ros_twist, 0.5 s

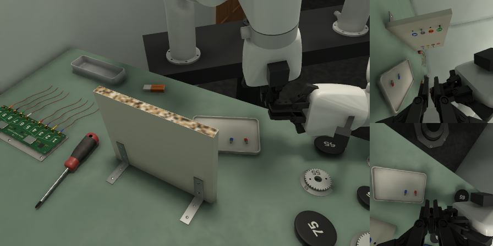R 559 -233 938, -12 16 -98, 17 98 14, 7. L 594 -218 917, -21 -98 0, -17 4 98, 10. Camera 997 -475 1339, -70 10 -71, 20 98 -6

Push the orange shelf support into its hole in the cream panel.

right_twist: {linear: {x: 0.000, y: 0.000, z: 0.000}, angular: {x: 0.00, y: 0.00, z: 0.00}}
right_gripper: {position: 0.000}
left_twist: {linear: {x: 0.000, y: 0.000, z: 0.000}, angular: {x: 0.00, y: 0.00, z: 0.00}}
left_gripper: {position: 0.000}
